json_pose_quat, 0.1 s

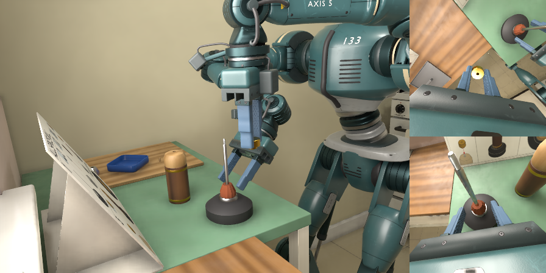R 531 42 931, 74 3 -68, 4 -100 0, 58. L 609 217 1085, 0 -1 -100, -88 -47 0, 26. Base. Camera 966 655 1247, -50 -83 -26, -84 53 -9
{"right": {"position": [0.531, 0.042, 0.931], "rotation": [0.010, -0.915, -0.020, -0.403], "gripper": 0.058}, "left": {"position": [0.609, 0.217, 1.085], "rotation": [0.004, 0.857, -0.515, 0.002], "gripper": 0.026}, "base": [0.000, 0.000, 0.000]}

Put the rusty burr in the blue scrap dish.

{"right": {"position": [0.543, 0.043, 0.920], "rotation": [0.011, -0.915, -0.020, -0.403]}, "left": {"rotation": [0.003, 0.857, -0.515, 0.002], "gripper": 0.012}}
